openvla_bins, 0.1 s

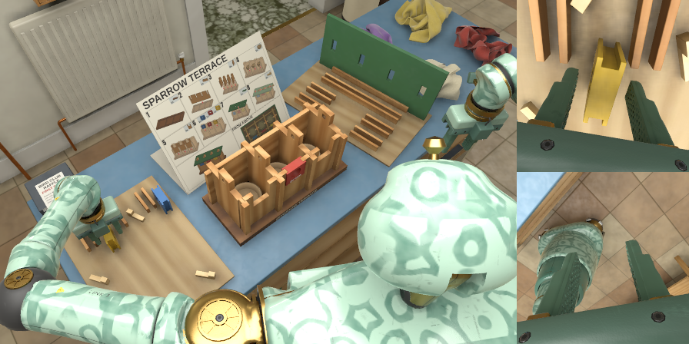R 457 -62 929, 0 55 84, 99 -11 7, 44. L -388 161 1036, 0 55 83, 85 -44 29, 47. Base. Camera 1005, 0 -55 -83

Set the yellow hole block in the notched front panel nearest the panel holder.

128 128 128 128 128 128 102 128 128 128 128 128 128 16 128 128 128
